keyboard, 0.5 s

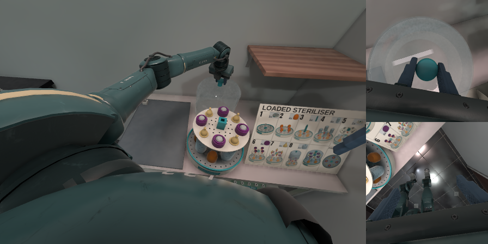R 394 239 97, 0 100 0, 80 0 -59, 110. L 217 368 634, 30 87 40, 80 0 -60, 38. Base. Head 36 49. Camera 596, 0 75 66, 100 0 0

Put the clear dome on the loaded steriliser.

L> a25 r68 s4 x9
